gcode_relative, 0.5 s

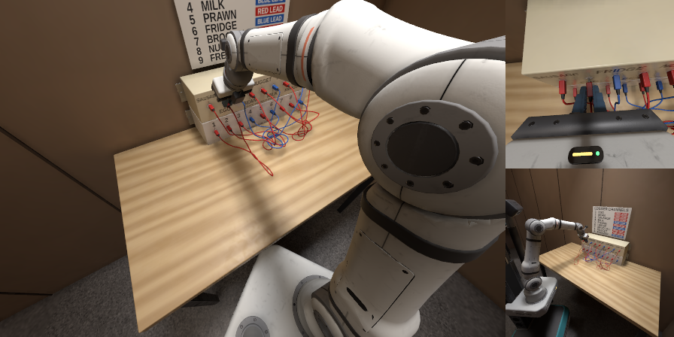R 434 491 180, 31 49 -82, 84 -54 -1, 11. Base. Head 26 52. Camera -9 182 491, 56 27 -78, 43 -90 0

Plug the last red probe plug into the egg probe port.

G91 G1 X6.6 Y10.1 Z-0.8 A0.4 B-0.1 C-0.1 S0.0
